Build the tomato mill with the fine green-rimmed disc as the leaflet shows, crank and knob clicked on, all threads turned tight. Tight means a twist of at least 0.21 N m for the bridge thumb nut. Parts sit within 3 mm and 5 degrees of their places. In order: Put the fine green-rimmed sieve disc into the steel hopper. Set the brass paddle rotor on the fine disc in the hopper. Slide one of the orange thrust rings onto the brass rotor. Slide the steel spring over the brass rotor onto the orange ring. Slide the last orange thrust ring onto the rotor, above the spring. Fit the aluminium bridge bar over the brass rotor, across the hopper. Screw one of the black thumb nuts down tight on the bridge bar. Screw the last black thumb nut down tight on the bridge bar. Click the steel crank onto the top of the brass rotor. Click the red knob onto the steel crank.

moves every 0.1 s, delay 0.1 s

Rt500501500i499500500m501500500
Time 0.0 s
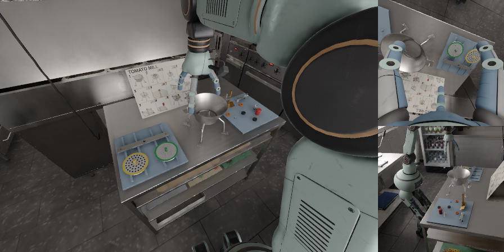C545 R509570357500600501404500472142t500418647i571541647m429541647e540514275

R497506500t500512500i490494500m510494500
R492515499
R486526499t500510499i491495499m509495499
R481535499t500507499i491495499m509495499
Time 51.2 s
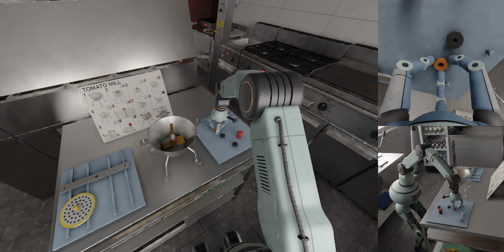C545 R544650392501600500407501464030t500477647i520512647m480512646e545544316

Rt500505500i495497500m504498500
Rt500505500i495497500m504498501
Rt500501500i497499499m501499500
R500501501t500504498i493496497m505496497
hold
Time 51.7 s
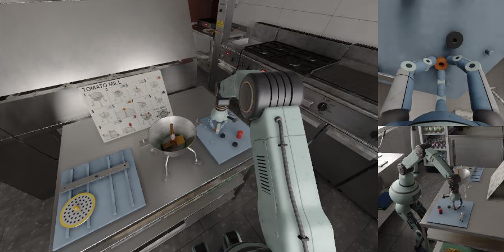C545 R544650392501600500407500464025t500480647i518510648m482511647e545544316

Ri494497497
Rm504497498
hold
Ri495497498
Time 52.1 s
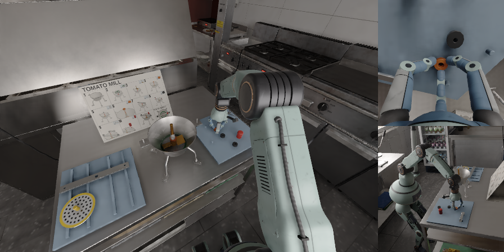C545 R544650392501600500407501464024t500480647i517510647m482510646e545544316

R500497500
R500492500
R500484500500499501500
R499476499500497501500
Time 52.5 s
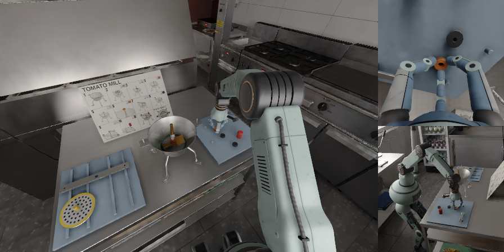C545 R544647392500600500407500464024t500480647i517510647m482510647e546543315

R497466498500496500500
R493456495500494500500
R489452492500493500500
R485452489499492500500
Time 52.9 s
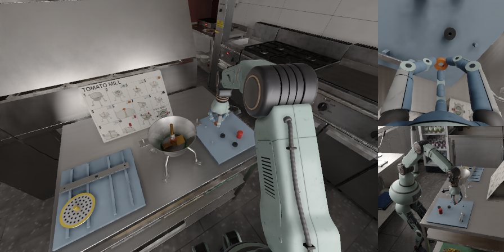C545 R541631390500600501410500457024t500480647i517510647m482510647e545535308

R480453485499492500500
R476456482500492500500
R471460479500492500500
R469464477499492500500
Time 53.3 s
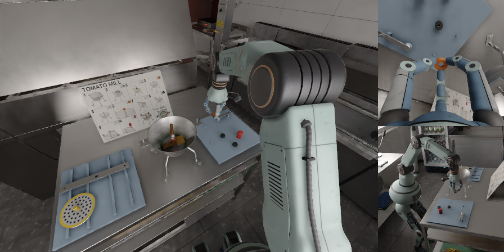C545 R532611383500600501416501446024t500480647i517510647m482510647e542526298

R467468476499493500500i496497498m506498498
R465471474499493500500
R463475473499492500500
R462478473500492500500
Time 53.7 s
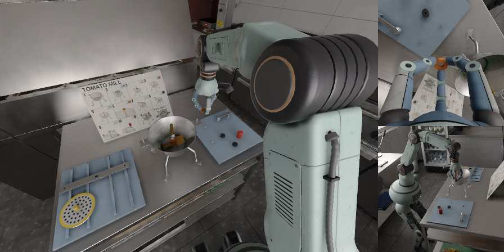C545 R517597372501600500423501437024t500480647i518510647m482511646e538520288

R461480471500492501500i495498498m504497498
R460482470499492501500i496498498
R461486471499493500500
R461489472500493500500
